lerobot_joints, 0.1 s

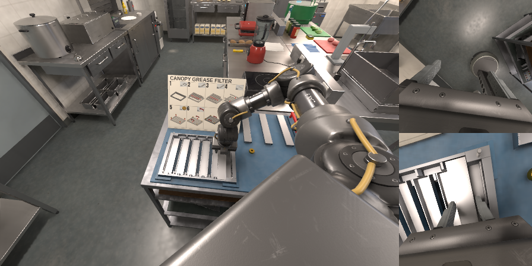R joints 80 55 -116 114 -62 -34 7, 432 -409 41, 20 -18 -96, -66 -75 0, 46. L joints -28 125 23 116 -67 23 136, 417 476 325, 0 0 -100, 0 -100 0, 110. Torso joints 906. Base. Head -35 48. Camera 114 -45 700, 55 -38 -74, -57 -82 0
{"right_j1.pos": 79.9, "right_j2.pos": 54.9, "right_j3.pos": -116.3, "right_j4.pos": 113.8, "right_j5.pos": -61.9, "right_j6.pos": -33.9, "right_j7.pos": 7.4, "right_grip.pos": 42, "left_j1.pos": -28.3, "left_j2.pos": 124.5, "left_j3.pos": 23.3, "left_j4.pos": 115.9, "left_j5.pos": -67.5, "left_j6.pos": 22.5, "left_j7.pos": 135.7, "left_grip.pos": 100, "t1.pos": 905.9, "forward.pos": 0.0, "left.pos": 0.0, "turn_left.pos": 0.0, "pan.pos": -35.0, "tilt.pos": 48.0}

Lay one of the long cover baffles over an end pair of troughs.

{"right_j1.pos": 80.0, "right_j2.pos": 54.8, "right_j3.pos": -116.3, "right_j4.pos": 113.9, "right_j5.pos": -62.1, "right_j6.pos": -34.0, "right_j7.pos": 7.7, "right_grip.pos": 49, "left_j1.pos": -28.3, "left_j2.pos": 124.5, "left_j3.pos": 23.2, "left_j4.pos": 115.9, "left_j5.pos": -67.5, "left_j6.pos": 22.5, "left_j7.pos": 135.6, "left_grip.pos": 100, "t1.pos": 905.9, "forward.pos": 0.0, "left.pos": 0.0, "turn_left.pos": 0.0, "pan.pos": -35.0, "tilt.pos": 48.0}
